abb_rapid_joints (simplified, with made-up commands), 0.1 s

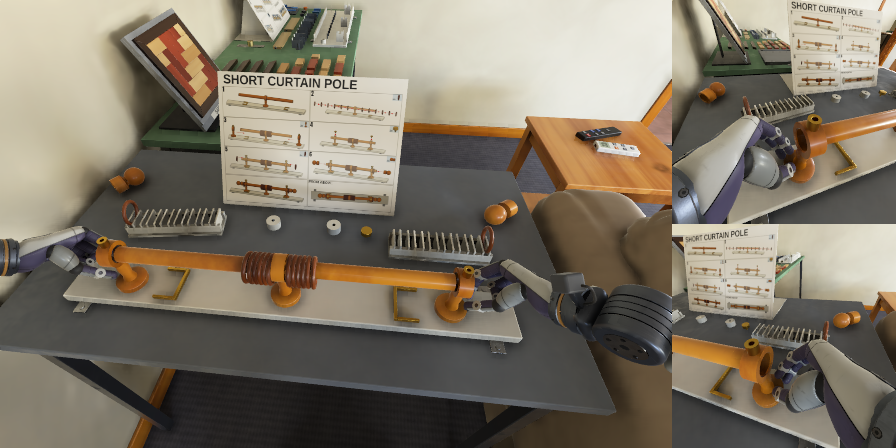R joints 32 77 -59 126 50 -26 73, 454 -196 53, 0 64 -77, 100 -1 0, 10, tips 15 34 125, 23 59 125, 6 59 125, -10 40 66, -22 39 60. L joints 72 93 -100 91 154 -38 -34, 455 462 53, -1 -64 -77, -100 1 0, 10, tips 15 -34 124, 24 -59 125, 7 -60 125, -10 -40 66, -21 -39 59. Torso joints 627. Base. Camera 130 8 559, 69 7 -72, 10 -100 0
T_ROB_R: MoveAbsJ [32.5,76.7,-58.5,125.9,50.2,-25.8,73.4], v10, fine, tool0;
T_ROB_R: g_MoveTo 10.0;
T_ROB_R: Set_thumb [15.2,34.2,124.5];
T_ROB_R: Set_index [23.5,59.0,125.1];
T_ROB_R: Set_middle [6.2,59.3,125.1];
T_ROB_R: Set_ring [-9.9,40.2,66.2];
T_ROB_R: Set_little [-21.5,39.3,59.9];
T_ROB_L: MoveAbsJ [72.2,93.0,-100.3,90.6,154.3,-37.6,-33.9], v10, fine, tool0;
T_ROB_L: g_MoveTo 10.4;
T_ROB_L: Set_thumb [15.2,-34.1,124.3];
T_ROB_L: Set_index [23.8,-59.3,125.3];
T_ROB_L: Set_middle [6.7,-59.7,125.1];
T_ROB_L: Set_ring [-9.9,-40.1,66.3];
T_ROB_L: Set_little [-20.9,-39.5,59.4];
Set_torso [627.4];
Set_base [0.0,0.0,0.0];

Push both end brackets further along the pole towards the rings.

T_ROB_R: MoveAbsJ [32.1,75.0,-57.8,126.5,47.7,-27.7,75.5], v80, fine, tool0;
T_ROB_R: Set_thumb [15.4,34.1,124.6];
T_ROB_R: Set_index [23.5,59.2,125.2];
T_ROB_R: Set_middle [6.2,59.0,125.2];
T_ROB_R: Set_ring [-10.0,39.9,66.6];
T_ROB_R: Set_little [-21.3,39.3,60.1];
T_ROB_L: MoveAbsJ [71.9,93.2,-100.1,92.6,153.2,-35.9,-32.6], v80, fine, tool0;
T_ROB_L: g_MoveTo 10.3;
T_ROB_L: Set_thumb [15.3,-33.8,124.3];
T_ROB_L: Set_index [23.4,-59.1,125.8];
T_ROB_L: Set_middle [6.8,-59.8,125.1];
T_ROB_L: Set_ring [-9.9,-40.2,67.0];
T_ROB_L: Set_little [-20.7,-39.5,59.5];
Set_base [-0.1,0.0,0.0];
